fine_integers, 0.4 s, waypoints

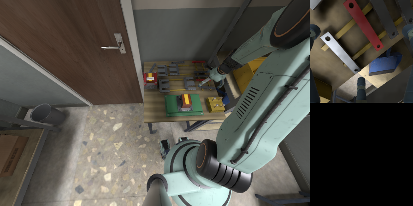R 429 -239 894, 23 -5 -97, 28 -95 12, 139, tips 0 -78 147, 67 38 146, -67 39 146. Base. Camera 33 202 1492, 42 -6 -91, -13 -99 0
42855,-23880,89397,30028,4478,3332,13889,0,-7774,14664,6722,3849,14643,-6681,3856,14635,0,0,0

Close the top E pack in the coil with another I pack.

42877,-23895,87564,30007,4481,3392,12358,0,-6724,14664,5872,3399,14643,-5831,3406,14635,1,-18,0
